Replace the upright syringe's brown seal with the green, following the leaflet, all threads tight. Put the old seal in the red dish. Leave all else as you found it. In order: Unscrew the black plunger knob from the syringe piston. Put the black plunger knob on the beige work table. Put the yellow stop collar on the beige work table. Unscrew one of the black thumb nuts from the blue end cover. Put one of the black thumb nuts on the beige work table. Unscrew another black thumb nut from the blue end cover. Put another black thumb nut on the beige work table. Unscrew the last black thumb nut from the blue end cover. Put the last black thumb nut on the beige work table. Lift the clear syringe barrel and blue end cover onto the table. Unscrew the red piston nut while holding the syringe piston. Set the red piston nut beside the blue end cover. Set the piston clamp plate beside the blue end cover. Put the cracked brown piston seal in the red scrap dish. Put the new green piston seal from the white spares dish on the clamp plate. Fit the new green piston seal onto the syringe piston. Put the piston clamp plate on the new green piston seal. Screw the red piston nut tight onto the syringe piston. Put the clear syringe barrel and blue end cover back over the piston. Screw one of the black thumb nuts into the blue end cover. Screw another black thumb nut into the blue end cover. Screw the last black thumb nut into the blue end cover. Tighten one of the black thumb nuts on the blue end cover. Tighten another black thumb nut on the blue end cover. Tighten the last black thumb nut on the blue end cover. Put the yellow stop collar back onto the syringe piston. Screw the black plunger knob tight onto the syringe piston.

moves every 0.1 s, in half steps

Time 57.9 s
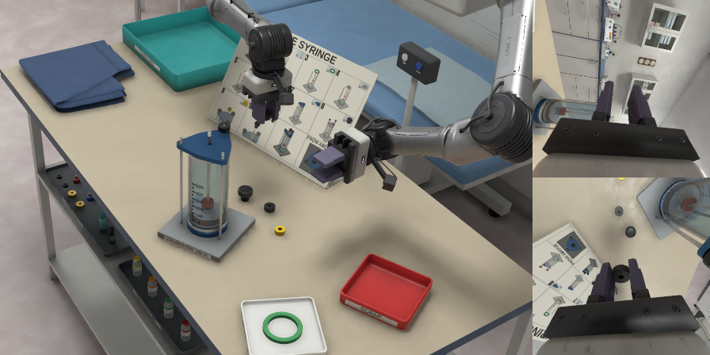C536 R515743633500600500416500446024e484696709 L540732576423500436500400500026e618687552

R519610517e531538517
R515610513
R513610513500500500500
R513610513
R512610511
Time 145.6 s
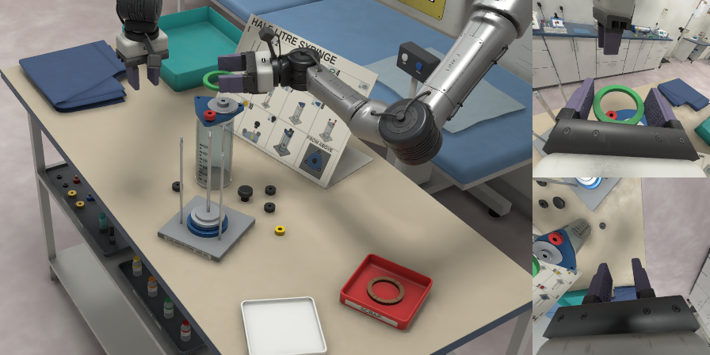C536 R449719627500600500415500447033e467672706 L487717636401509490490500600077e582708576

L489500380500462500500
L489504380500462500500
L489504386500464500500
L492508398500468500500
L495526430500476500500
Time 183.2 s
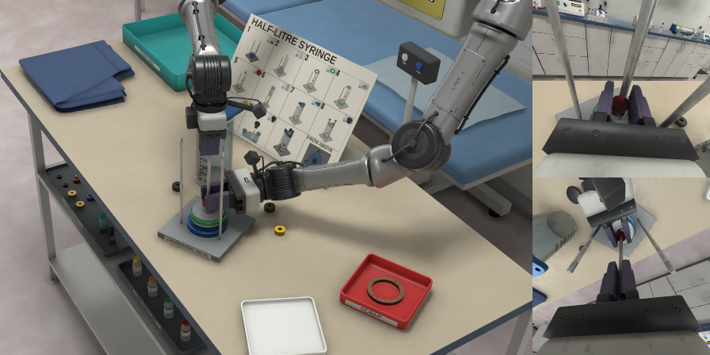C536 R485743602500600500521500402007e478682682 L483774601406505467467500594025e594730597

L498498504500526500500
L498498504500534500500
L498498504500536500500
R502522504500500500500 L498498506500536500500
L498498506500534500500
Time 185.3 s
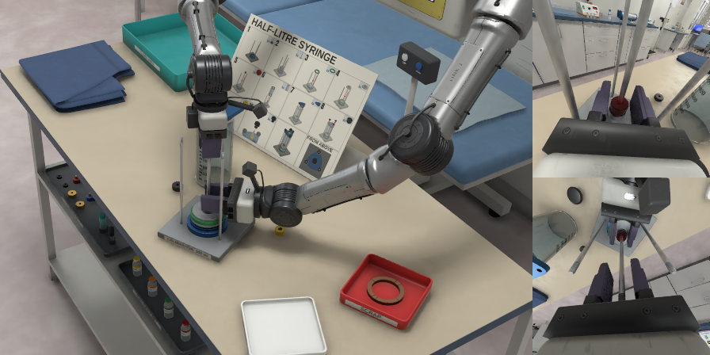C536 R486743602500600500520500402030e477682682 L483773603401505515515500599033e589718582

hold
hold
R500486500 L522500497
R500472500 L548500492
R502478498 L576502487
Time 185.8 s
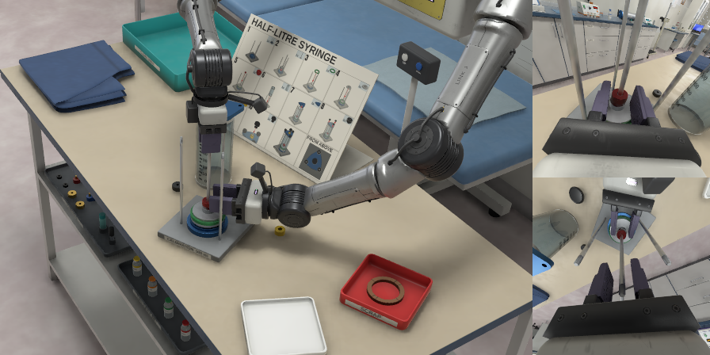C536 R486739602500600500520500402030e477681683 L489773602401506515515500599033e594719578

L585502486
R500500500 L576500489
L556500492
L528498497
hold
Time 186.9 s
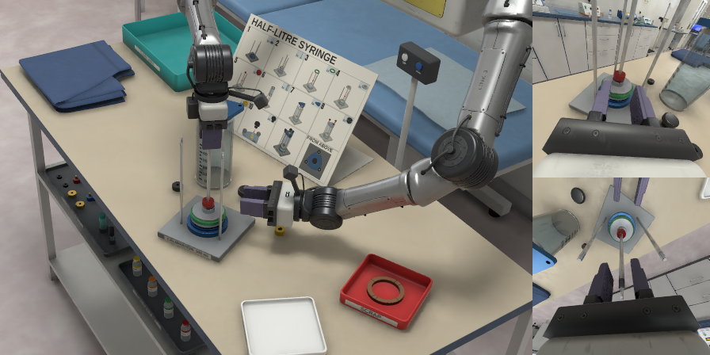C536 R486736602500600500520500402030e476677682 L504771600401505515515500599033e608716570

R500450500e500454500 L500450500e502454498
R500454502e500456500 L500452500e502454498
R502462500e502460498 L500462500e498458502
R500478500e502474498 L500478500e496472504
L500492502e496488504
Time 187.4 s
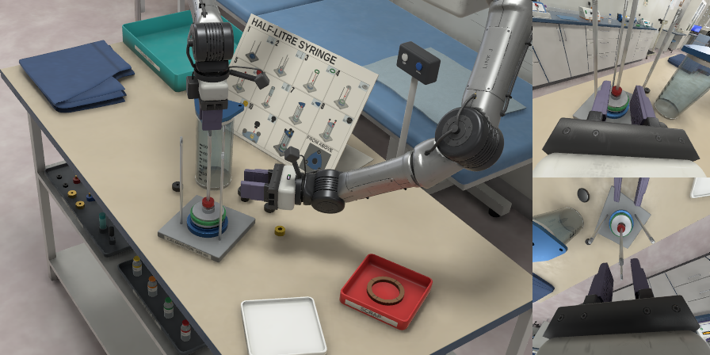C536 R486725602500600500520500402030e476667682 L504760599401505515515500599033e608705570

hold
hold
hold
L502496498500500500493
L514476499
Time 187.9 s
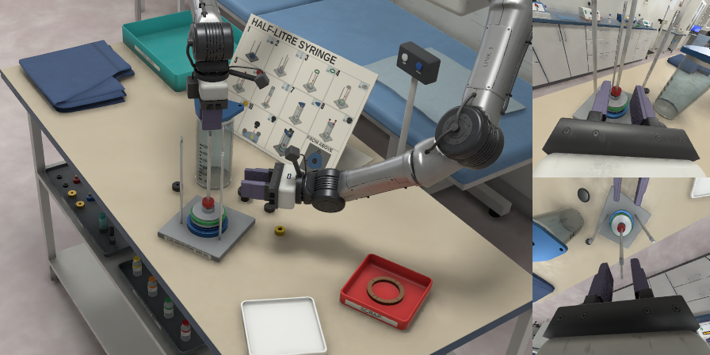C536 R486726602500600500520500402030e477666682 L504759600401505515515500599033e608705570

L528454503502500500500
L541436514514498499500
L545430532530498497500
L538446552548498496500
R500500504500502500540 L525470565560496495500
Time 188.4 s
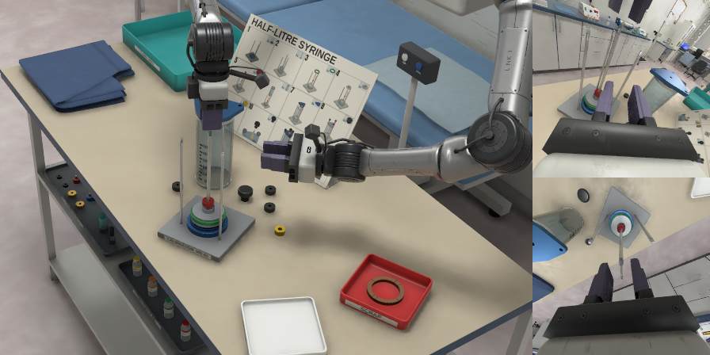C536 R486726602500600500520500402030e476666682 L513745605401505514513480597026e621704564

R499500524500516500540 L511492572568494495500e503530530
R500498548500534500540 L507500574570494495500e496534536
R501498570500550500540 L505504574568496495500
R501496582500558500540 L505506572568496495500
R502496586502562500540 L505506572568494495500
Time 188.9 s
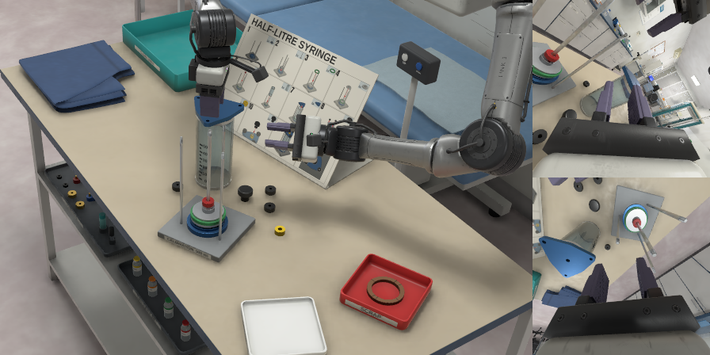C536 R486725615500600499487499401045e472668695 L515745624401501511507427568026e622713574

R502496586502564500540 L505506572568494495500
R502498586500564500540 L505506572570496495500
R502498588500564500500 L499504568568496495500
R500496586500564500500 L483504563560496493500e480526555
R500496584500562500500 L464504554550496494500e466518551
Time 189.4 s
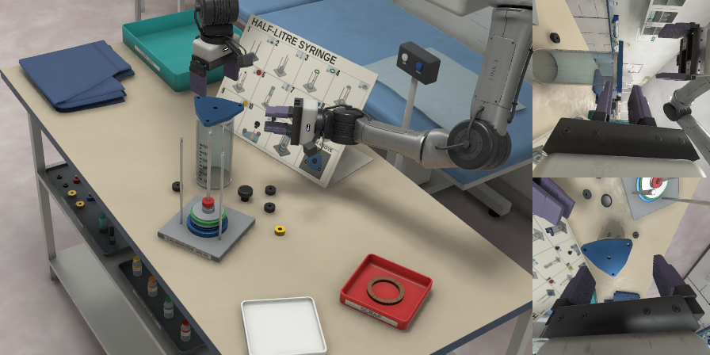C536 R486724640499600500431499428094e469669718 L513747644400500507500400510026e620722589

R499496570500552498500 L453502534530498497500
R502498554502540498500 L455502518512498499500
R501500528502522500500 L472502503
R500500508500508500500 L490500500500500500500
hold
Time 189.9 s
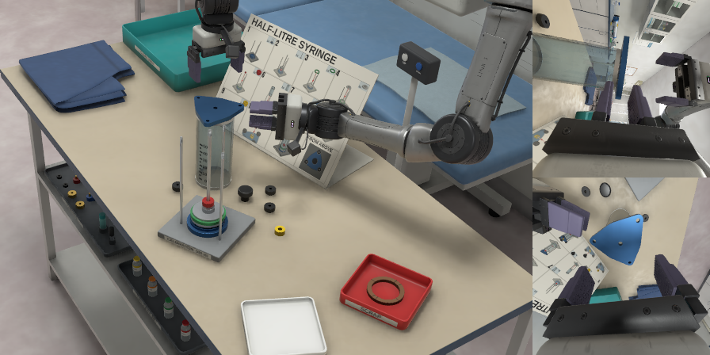C536 R486724650500600500415500447094e470669729 L506747647400500505500400500026e613723595

hold
R500500500 L490500500500502500500
L480502499500504500500
L472502499
L472500501
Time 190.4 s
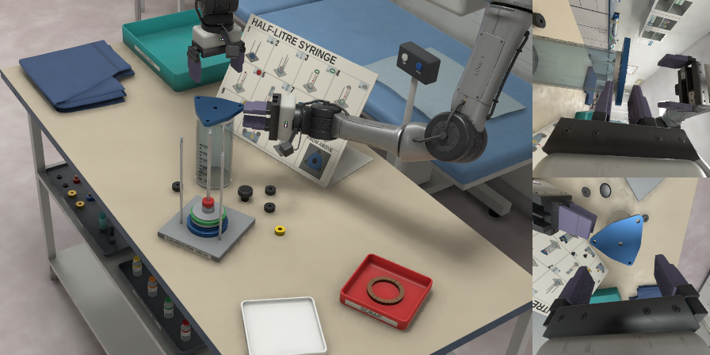C536 R486724649500600500415500447094e470669729 L502747647400500507500400500026e610722596

L474500503
L478500503
L486500501
hold
hold
L500500500500500500474
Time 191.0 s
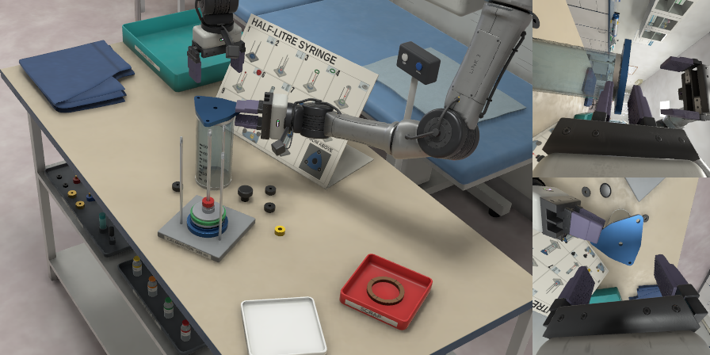C536 R486724649500600500415500447094e470669729 L498747647400500507500400500026e606722598

hold
hold
hold
hold
hold
hold
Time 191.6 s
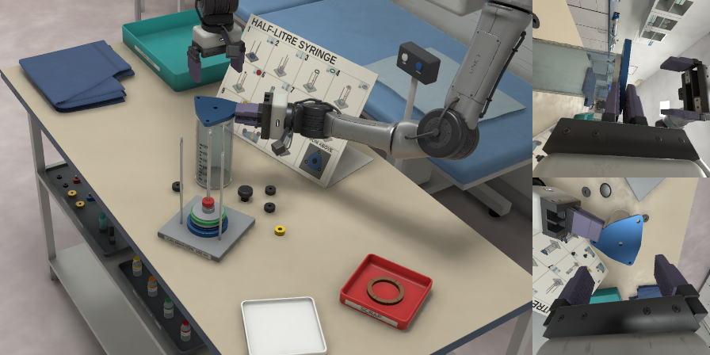C536 R486724650500600500415500447094e470669729 L498747647400500507500400500010e606722598

hold
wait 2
L500486500
L502468498
L510452492500496500500
L523446485500490502500e523498477
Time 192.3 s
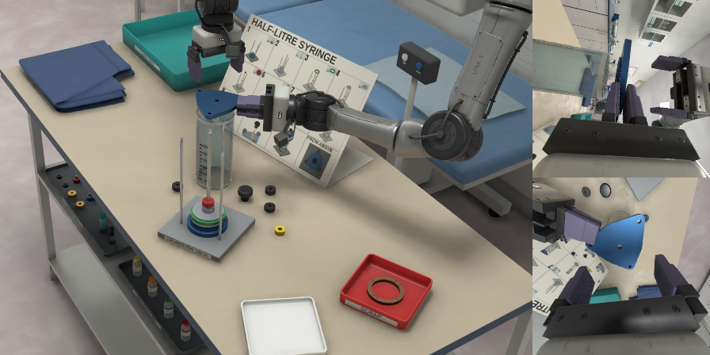C536 R486724650500600500415500447094e470669729 L499740646400501505499400500010e608722596

L551452468500480502500
L574460453500470502500
L588468442500466502500
L588468440500464502500e580508491
L581468432500462502500e574504491
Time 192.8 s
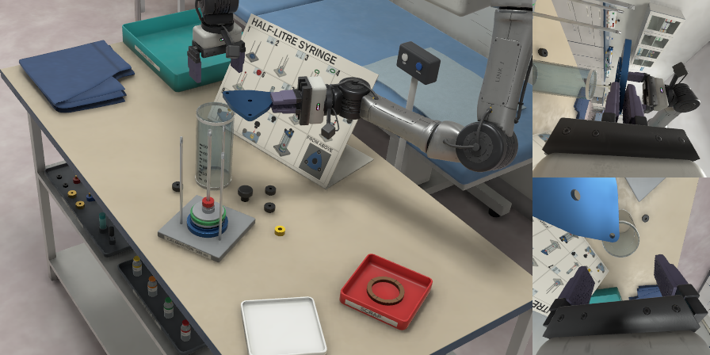C536 R486724650500600500415500447094e470669729 L519730633403501478499400500010e625724592

L577470427500462502500e568500491
L571472417500462502500e562496491
L562472409498460502500e556494490
L554472404498460502500e546492488
L550474408500462502500e539490486
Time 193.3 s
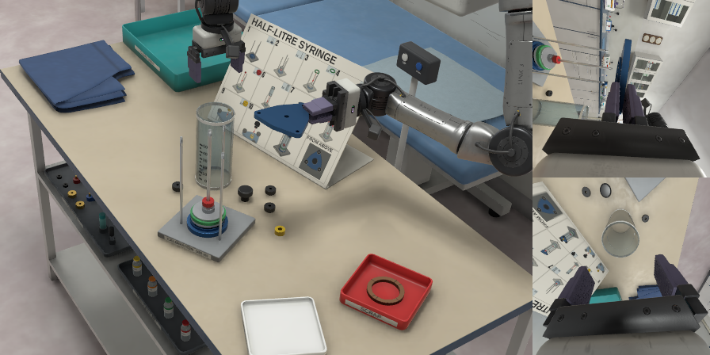C536 R486724650500600500415500447094e470669729 L536723611416501446499400500010e641722589

L541478422500470504500
L530484443500478502500
L515490469498486502500
hold
L498498498
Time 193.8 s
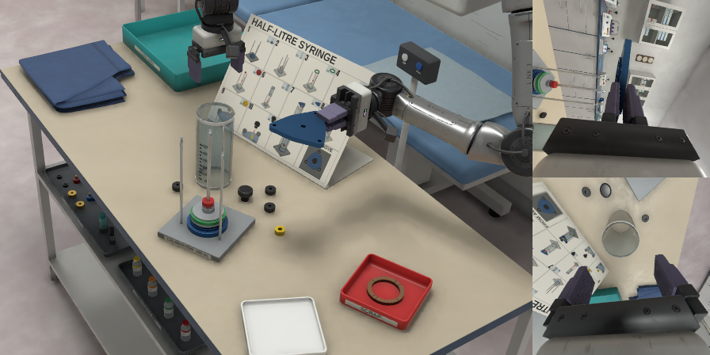C536 R486724650500600500415500447094e470669729 L542720601425500434500400500010e646721587

hold
hold
L500500500
R500506500
R502516500
R504532500
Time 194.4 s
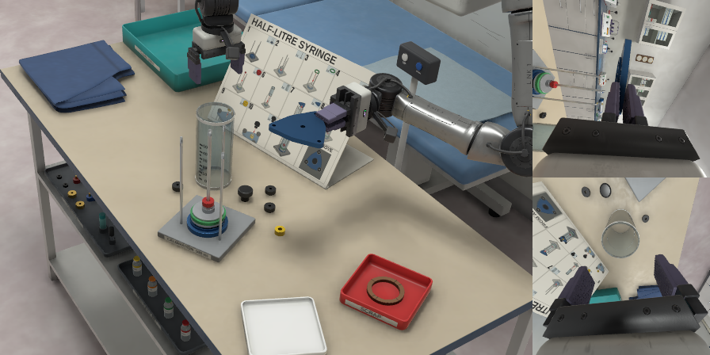C536 R486725650500600500415500447094e470670729 L542721601425500434500400500010e646721587

R502548500
R500560502e506518496
R500562502
R500562500
R500562500
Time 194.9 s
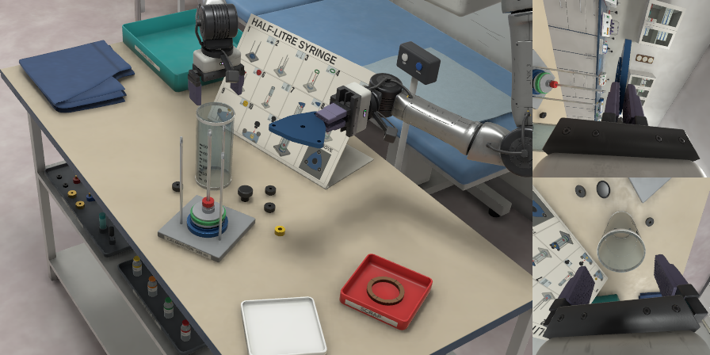C536 R486740650500600500415500447094e472675728 L542721601425500434500400500010e645721587

R500560500
R500554500
R500540500
R500520500
hold
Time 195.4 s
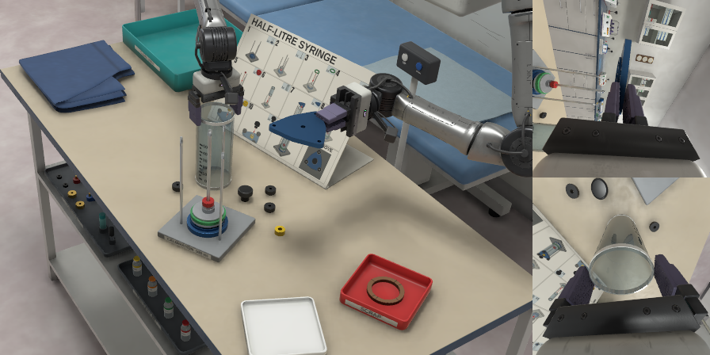C536 R486752650500600500415500447094e474681727 L542721601425500434500400500010e645721587

hold
R500498500500500500480
hold
hold
hold
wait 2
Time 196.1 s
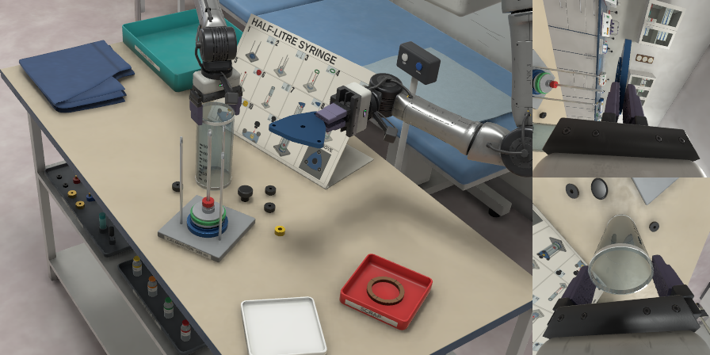C536 R486751650500600500415500447086e474681727 L542721601425500434500400500010e645721587

hold
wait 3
R500472500
R500438500
R498406498
R498388498
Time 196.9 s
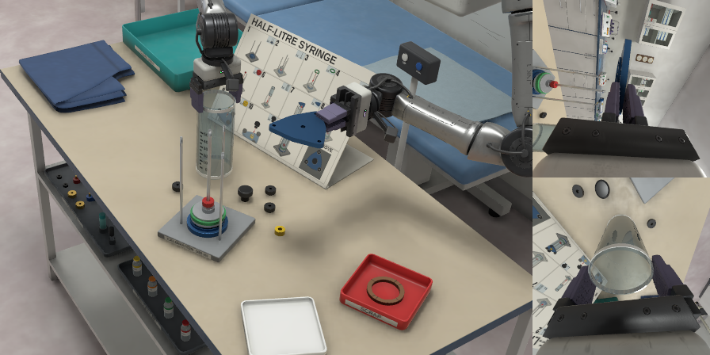C536 R487740650500600500415500447086e472676728 L542721601424500434500400500010e646721587

R498382498
R498382498e480444503
R498380498
R500380498
R500382498
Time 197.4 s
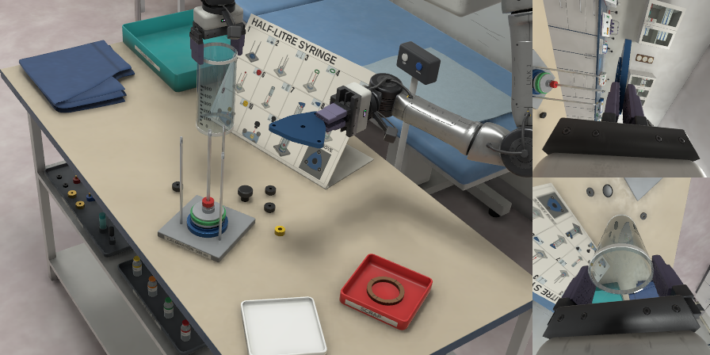C536 R486713650500600500415500447086e468663729 L542721601424500434500400500010e646721587

R500382494
R497384482
R498390462
R497412432
R498436408e496454404
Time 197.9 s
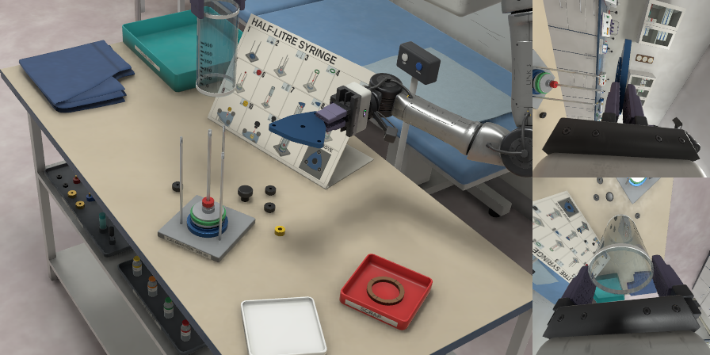C536 R486682642500600500415500447086e465651719 L542721601425500434500400500010e645721587

R497464392e502452398
R497482386e510462396
R497496382
R497504384
R498524398
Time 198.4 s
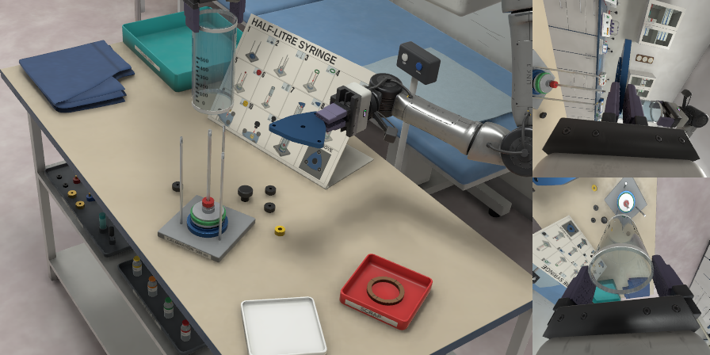C536 R486677613500600501415501447086e469644691 L542721601425500434500400500010e646721587

R497550418
R498580454
R499600484
R500608500
R500610502
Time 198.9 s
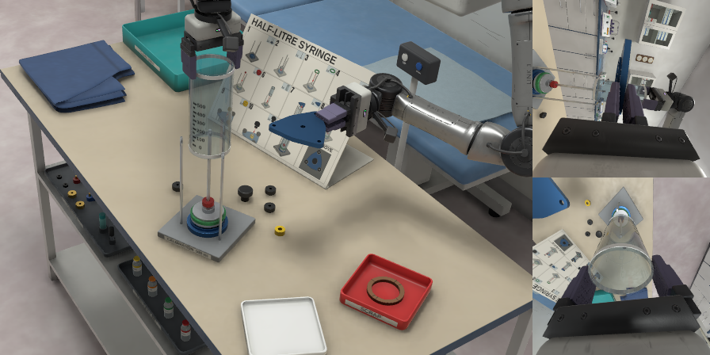C536 R486697602500600500415500447086e473654682 L542721601425500434500400500010e645721587

R500608500
R498606500
R498606502
R500602502
R500586502
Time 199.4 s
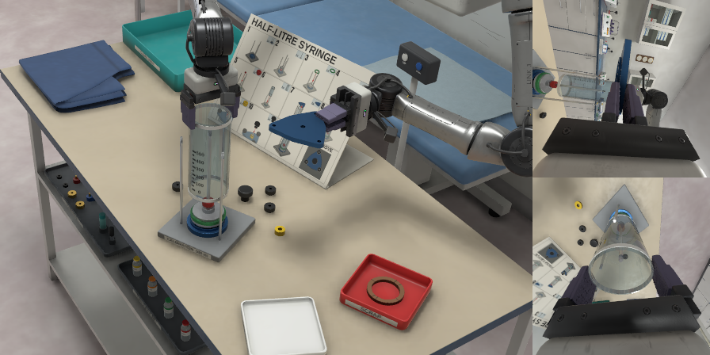C536 R486726602500600500415500447086e477669682 L542721601425500434500400500010e645721587

R500566500
R500534500
R500510500
hold
hold
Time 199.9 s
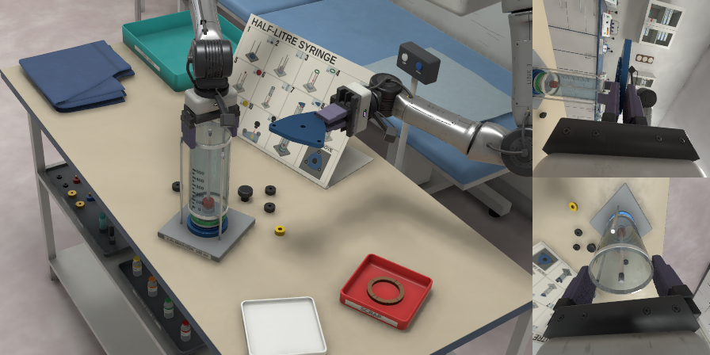C536 R486735602500600500415500447086e479673682 L542721601425500434500400500010e646721587

hold
hold
R500504500
R500508502
R500510502
R500508500
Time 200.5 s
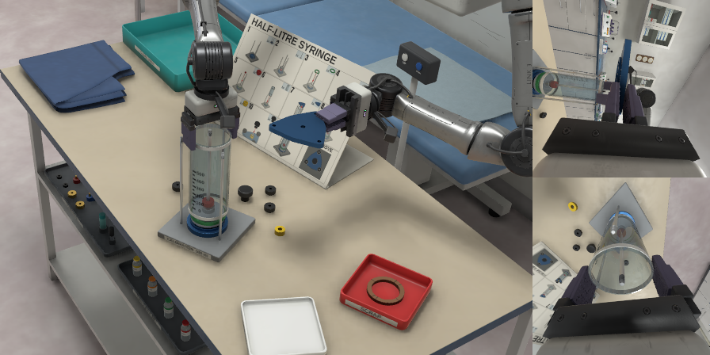C536 R486736602500600500415500447086e480674682 L542721601425500434500400500010e646721587

R500508500
R500508500
R500506500
R500506500
R500506498
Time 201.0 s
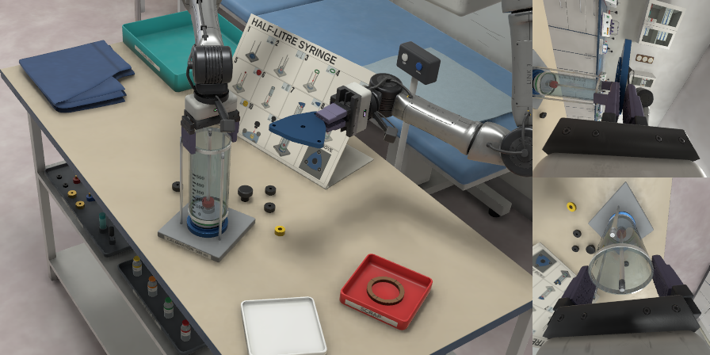C536 R486738602500600500415500447086e480675682 L542721601425500434500400500010e646721587

R500506500
hold
hold
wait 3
R498498498
hold
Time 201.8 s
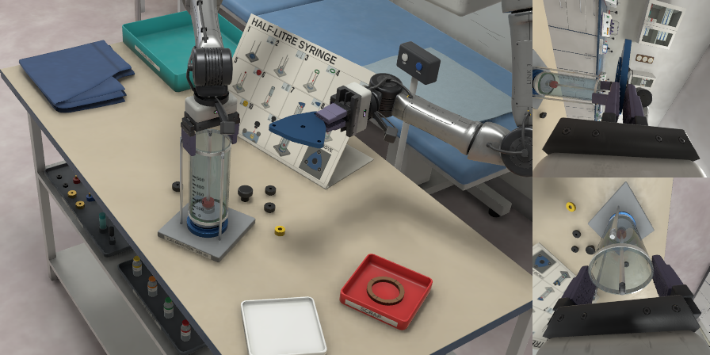C536 R486739602500600500415500447086e480676682 L542721601425500434500400500010e646721587

R500498498
hold
hold
R498502498
R498506498
R498510500
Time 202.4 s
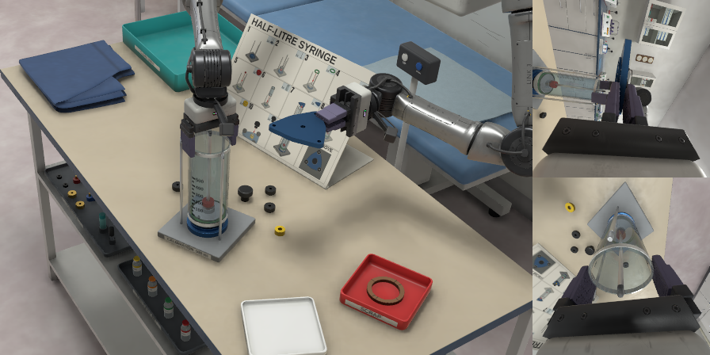C536 R486740602500600500415500447086e481676681 L542721601425500434500400500010e646721587

R500510500
R500510500
R500510500
R500512500
R500512500
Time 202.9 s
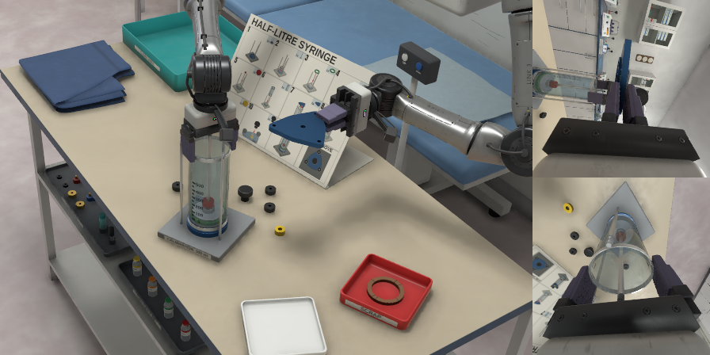C536 R486743602500600500415500447086e482677681 L542721601425500434500400500010e646721587

hold
hold
hold
R500502500500500500510
hold
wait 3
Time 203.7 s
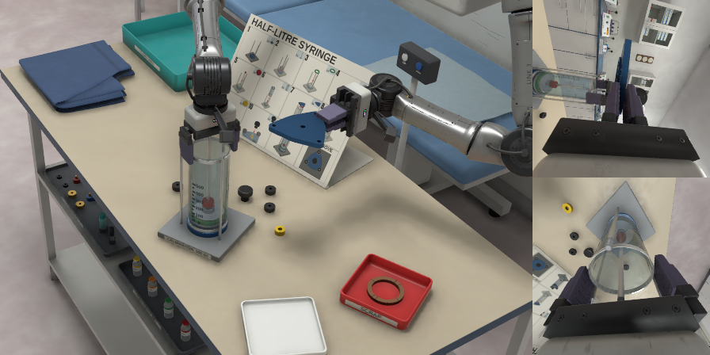C536 R486744602500600500415500447093e482678681 L542721601425500434500400500010e646721587

hold
R498486498
R498462498
R498436500
R500416500e478458505
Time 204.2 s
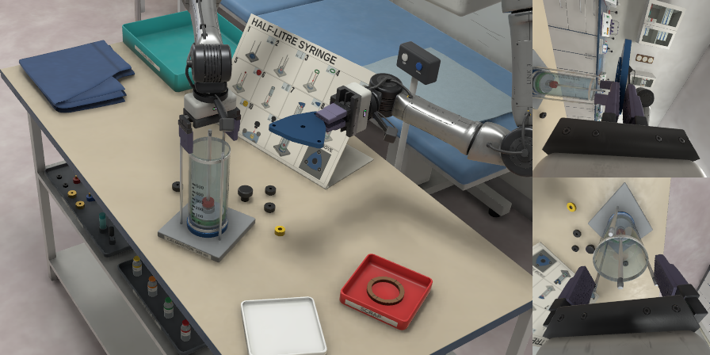C536 R486735602500600500415500447094e480675682 L542721601424500434500400500010e646721587

R494406508e473448513
R483408525
R476430537
R476456541
R481478531
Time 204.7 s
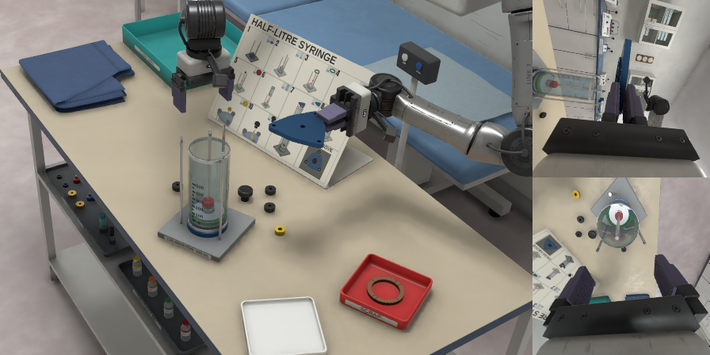C536 R481717608500600500415500447094e473665689 L542721601424500434500400500010e646721587

hold
R498498502
hold
hold
L472500505
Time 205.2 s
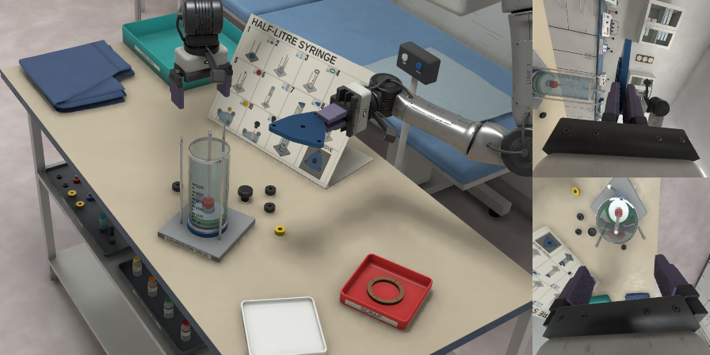C536 R480716610500600500415500447094e472664691 L542721601425500434500400500010e646721587

L442502510
L413502516
L399502518e405512526
L391502519
R500500500 L387504519
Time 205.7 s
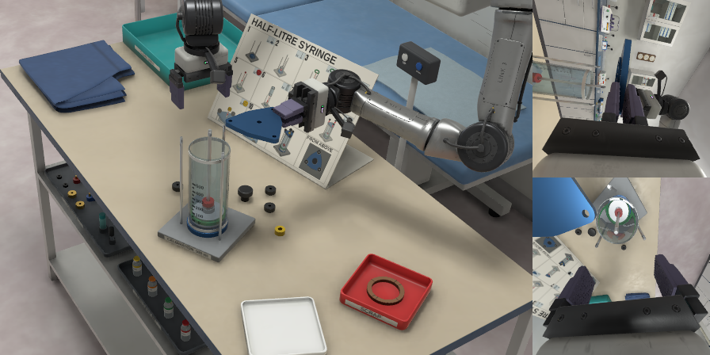C536 R480716610500600500415500447094e472664691 L517722605425500434500400500010e625724594

L389504521
L395506520
L417510516
L444514510
L474512505
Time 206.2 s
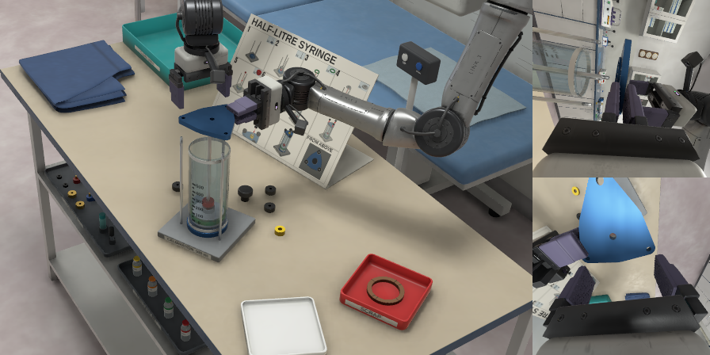C536 R480716610500600500415500447094e472664691 L495724609425500434500400500010e604723603

hold
L500500500
Le496498494
hold
hold
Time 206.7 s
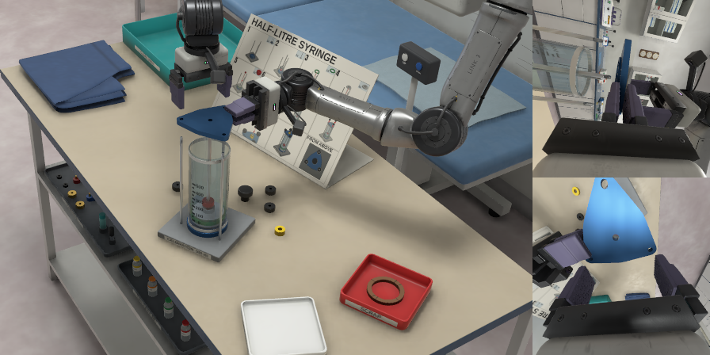C536 R480716610500600500415500447094e472664691 L495725609425500434500400500010e603723602

L498502498
L498506498
L498514500
L500522500
L500526500
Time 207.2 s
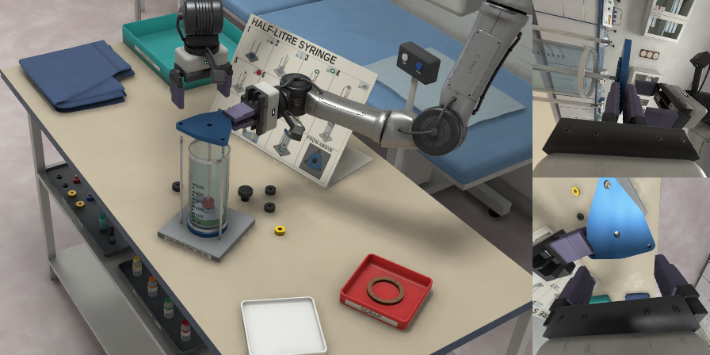C536 R480716610500600500415500447094e472664691 L495728608425500434500400500010e603723603

L500524500
L500520500
L500518500
L500518500
L500516500
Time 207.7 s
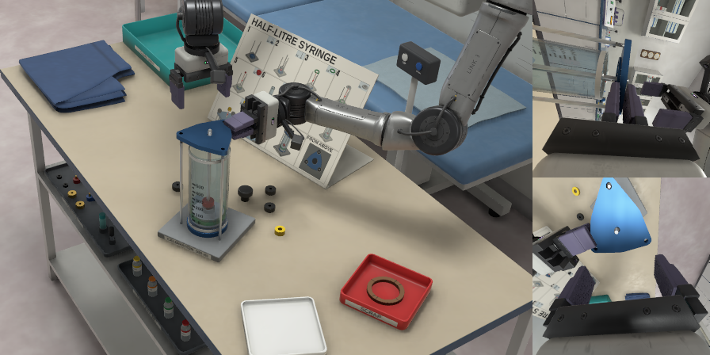C536 R480716610500600500415500447094e472664691 L495733608425500434500400500010e603723604

L500508500
hold
hold
L500502500
L500506500
L500512500
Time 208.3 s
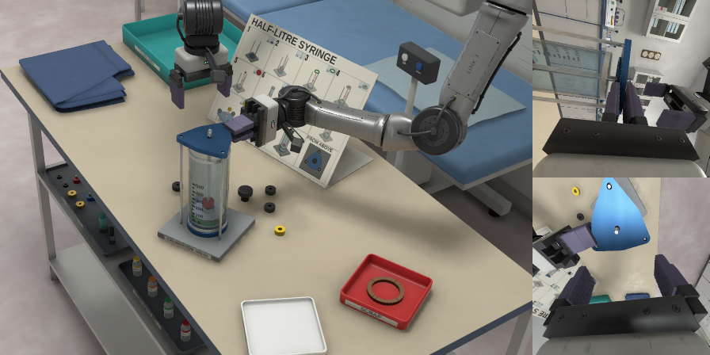C536 R480716610500600500415500447094e472664691 L495735608425500434500400500010e603723605

L500516500
L500516500
L498512500
L498508500
L500506500
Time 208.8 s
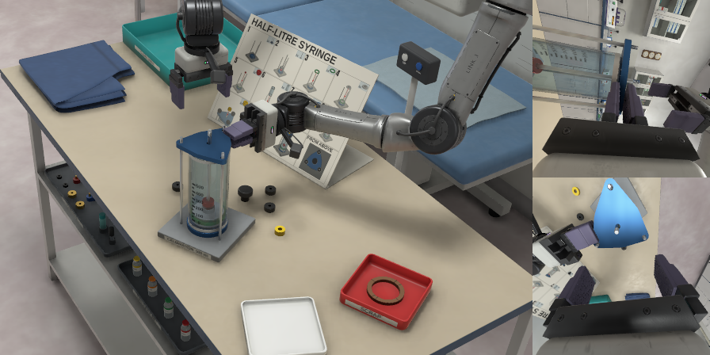C536 R480716610500600500415500447094e472664691 L495739609425500434500400500010e603724606

L500504500
hold
hold
L500502500500500500516
hold
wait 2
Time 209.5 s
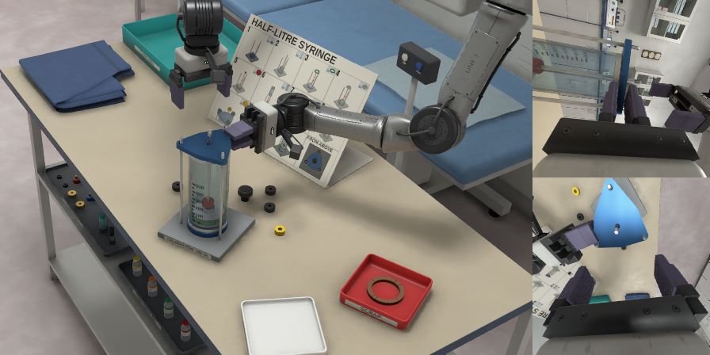C536 R480716610500600500415500447094e472664691 L495740609425500434500400500019e603724606

hold
hold
L502498502
L519498515
L539500528
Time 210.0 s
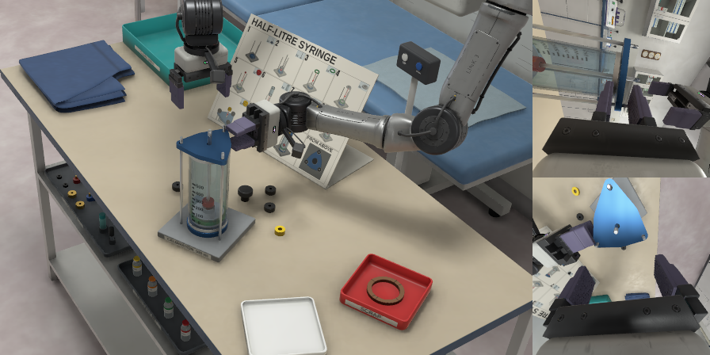C536 R480716610500600500415500447094e472664691 L497739610425500434500400500026e604724606

L565500531e550514496
L581496515e565512481
L579490475e572504459
L571488439e574494441
L565486419e573486431
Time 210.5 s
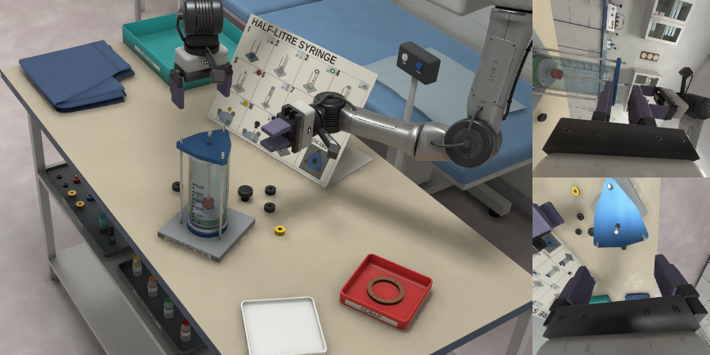C536 R480716610500600500415500447094e472664691 L516737606424500435500400500026e620726599

L563486417500502500500
L563484417
L563484417
L563486419e569464437
L561486423
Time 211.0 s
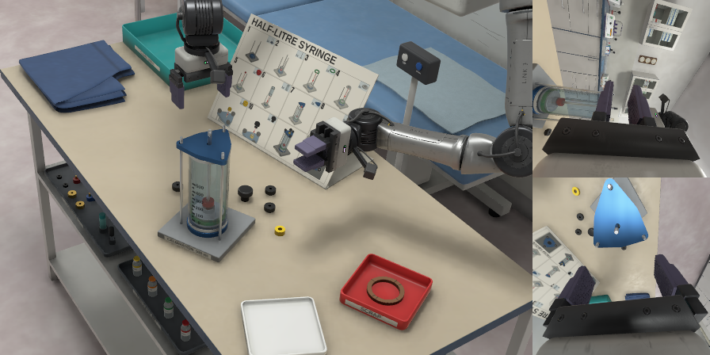C536 R480716610500600500415500447094e472664691 L533734585424500435500400500026e639719582

L549488436
L536492454500502502500
L519496477
L508500492500500500500
L500500500
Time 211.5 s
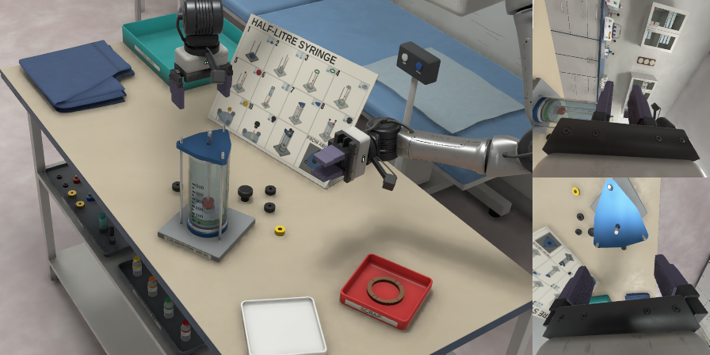C536 R480716610500600500415500447094e472664691 L540732577423500436500400500026e649713575

hold
R504500500500500500460
R524500507500500500460
R551500516500500500460
R577500523
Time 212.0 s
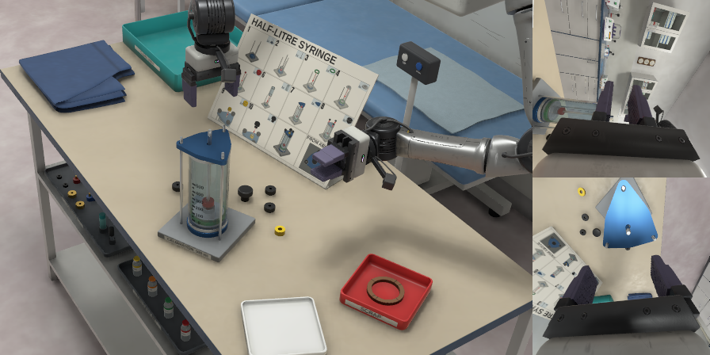C536 R487716612500600500415500447080e472665692 L540732577423500436500400500026e649713576

R595502526500500500460
R603504528
R603512530e508516494
R597532528
R585554524
